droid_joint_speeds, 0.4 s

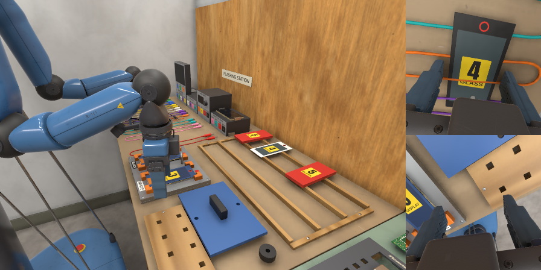R joints 28 -7 120 0 -112 0, 344 -359 77, 0 0 -100, -48 -88 0, 76. L joints 6 6 92 1 -98 -109, 470 255 4, -1 -3 -100, -98 22 0, 76. Torso joints 688. Base. Camera 196 -800 405, 46 78 -42, 85 -52 -2

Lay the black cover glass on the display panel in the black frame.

[0.00, 0.00, 0.00, 0.00, 0.00, 0.00, 0.19, 0.00, 0.00, -0.03, 0.01, 0.02, 0.00, 0.36, 0.000, 0.000, 0.000, 0.000]
